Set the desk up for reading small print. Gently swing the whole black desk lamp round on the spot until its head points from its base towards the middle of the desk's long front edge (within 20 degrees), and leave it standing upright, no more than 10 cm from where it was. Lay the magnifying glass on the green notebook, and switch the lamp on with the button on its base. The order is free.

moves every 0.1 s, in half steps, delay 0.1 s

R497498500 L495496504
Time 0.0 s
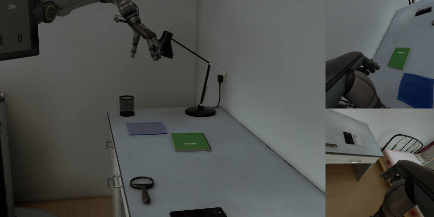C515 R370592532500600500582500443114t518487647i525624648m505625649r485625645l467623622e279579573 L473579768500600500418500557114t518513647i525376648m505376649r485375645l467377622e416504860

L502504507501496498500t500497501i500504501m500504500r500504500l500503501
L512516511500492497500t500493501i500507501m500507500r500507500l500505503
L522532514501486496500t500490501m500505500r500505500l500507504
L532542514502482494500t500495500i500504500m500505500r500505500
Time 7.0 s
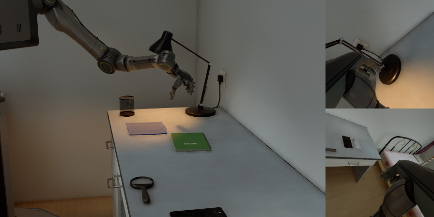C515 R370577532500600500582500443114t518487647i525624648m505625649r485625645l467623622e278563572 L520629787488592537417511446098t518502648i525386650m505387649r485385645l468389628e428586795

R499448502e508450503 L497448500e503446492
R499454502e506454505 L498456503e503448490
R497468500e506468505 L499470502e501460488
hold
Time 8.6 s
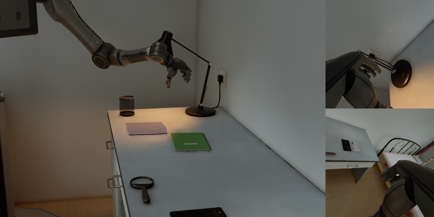C515 R370568532500600500582500443114t518487647i525624648m505625649r485625645l467623622e278554573 L513613783498584555410523462085t518494648i525391649m505391649r485390645l467392629e419584792

L444454475536526492500
L442454477536528492500
L442452481538528493500
L441452486538528493500
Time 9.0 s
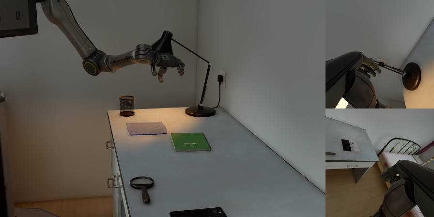C515 R370568532500600500582500443114t518487647i525624648m505625649r485625645l467623622e278554573 L504604779513570570407534483088t518497648i525391649m505391649r485390645l467392629e407593790

L437452491537528490500
L438452496537528490500
L436450502536530492500
L436450509534530491500
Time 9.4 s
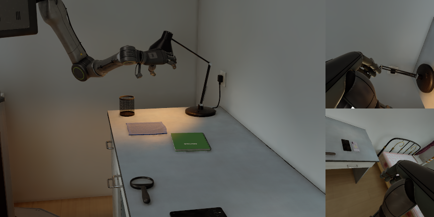C515 R370568532500600500582500443114t518487647i525624648m505625649r485625645l467623622e278554573 L495595778529553580408540507088t518497648i525391649m505391649r485390645l467392629e393600791

L435450517534530491500
L436452525534532491500
L436452532533532492500
L439454539532534491500
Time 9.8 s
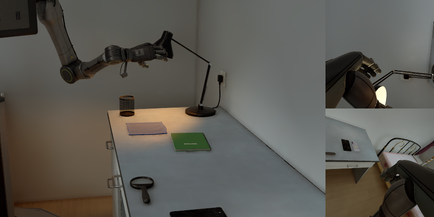C515 R370568532500600500582500443114t518487647i525624648m505625649r485625645l467623622e279554573 L485586781546535582414540532088t518497648i525391649m505391649r485390645l467392629e377603799

L441454546532534491500
L446454549530536493500
L452456551529536494500
L459456555528536496500
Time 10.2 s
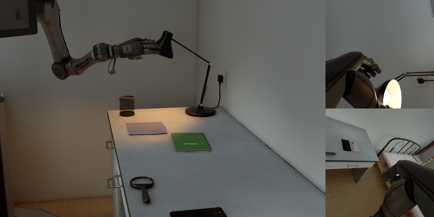C515 R370568532500600500582500443114t518487647i525624648m505625649r485625645l467623622e279554573 L476577788564518575425536555088t518497648i525391649m505392649r485390645l467392629e363599820

L467458555528536496500
L478460553528536499500
L487462550527534500500
L498466546525532504500
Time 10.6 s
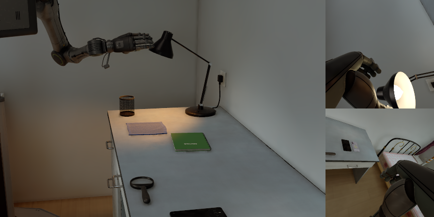C515 R370568532500600500582500443114t518487647i525624648m505625649r485625645l467623622e279554573 L473570796579506561439526575088t518497648i525391649m505392649r485390645l467392629e360582848

L505468541524530505500
L511470536522530507500
L517470530522528507500
L522472527521526508500
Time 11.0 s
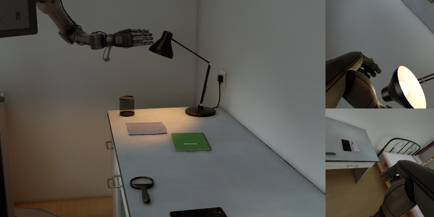C515 R370568532500600500582500443114t518487647i525624648m505625649r485625645l467623622e279554573 L475565802588501547454513588088t518497648i525391650m505392649r485390645l467392629e368553870

L528474523523524510500
L532476524523522510500
L537480520520520510500
L541486518515512506500
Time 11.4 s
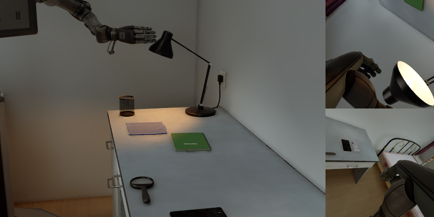C515 R370568532500600500582500443114t518487647i525624648m505625649r485625645l467623622e279554573 L481561805594501534466499594088t518497648i525391649m505392649r485390645l467392629e381522878

L538492516508506503500
L524496511
hold
hold
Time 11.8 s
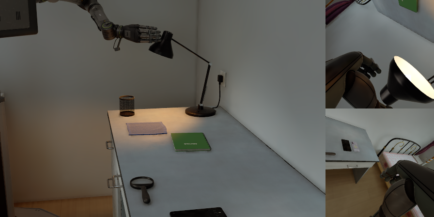C515 R370568532500600500582500443114t518487647i525624648m505625649r485625645l467623622e279554573 L486560807595502531469495595088t518497648i525391649m505392649r485390645l467392629e387514878

hold
hold
hold
hold
hold
